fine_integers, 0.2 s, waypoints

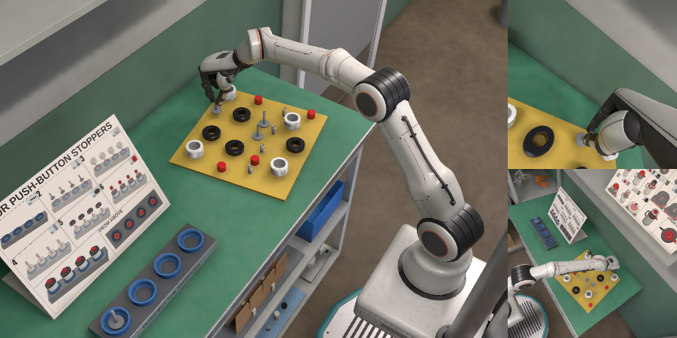R 855 -143 75, 6 0 -100, 100 -1 6, 0, tips 21 55 177, 23 80 179, 9 62 99, -14 58 87, -31 57 79. Base. Camera 15 884 1201, 38 -56 -74, -83 -56 0
85508,-14286,7492,21974,21842,688,0,2064,5468,17745,2285,7973,17877,926,6185,9851,-1410,5796,8718,-3058,5709,7906,0,0,0

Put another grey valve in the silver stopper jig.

84897,-12610,10569,21914,21803,655,0,2127,6033,17602,2365,7433,17724,923,6181,9743,-1424,5769,8757,-2982,5706,7859,-8,-26,8
